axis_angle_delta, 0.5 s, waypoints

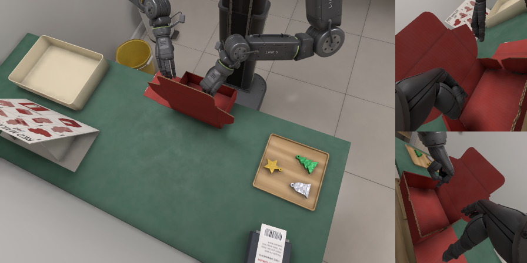R 350 -127 147, 12 7 -99, 86 49 14, 81, tips 13 -10 103, 18 88 105, 4 90 105, -10 90 102, -23 86 87. L 391 35 114, 11 -6 -99, -87 48 -12, 0, tips 18 -37 68, 15 -41 105, 5 -36 62, -8 -34 55, -19 -32 50. Base. Camera 778 244 869, -29 -22 -93, -40 91 -9

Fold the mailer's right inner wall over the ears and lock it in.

right position: 0.0 0.0 0.0; thumb: 0.0 -0.1 0.0; index: 0.0 0.1 0.0; middle: 0.0 0.0 0.0; ring: -0.1 0.0 0.0; little: 0.0 0.2 -0.1
left position: -0.1 -1.1 -8.0; rotation: -0.06 -0.15 0.99 6.6; thumb: 0.1 0.0 0.1; index: 0.0 0.0 0.0; middle: 0.0 0.0 0.0; ring: 0.0 0.0 0.0; little: 0.0 0.0 0.0
base: 0.0 0.0 0.0
